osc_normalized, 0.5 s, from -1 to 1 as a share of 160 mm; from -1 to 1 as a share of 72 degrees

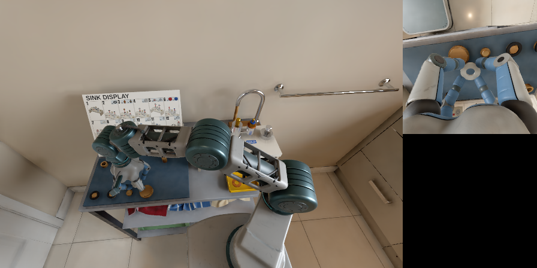R 336 389 77, 0 0 -100, 80 61 0, 37, tips 0 -27 157, 29 0 158, 0 28 157, -27 0 157. Base. Head -5 50. Camera 16 157 727, 64 -6 -77, -9 -100 0

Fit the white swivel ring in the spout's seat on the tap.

[0.250, -0.611, 0.277, 0.000, -0.006, -0.268, 0.73, 0.000, 0.000, 0.000, 0.000, 0.000, 0.000, 0.000, 0.000, 0.000, 0.000, 0.000, 0.000, 0.000, 0.000, 0.000, 0.000, 0.000]
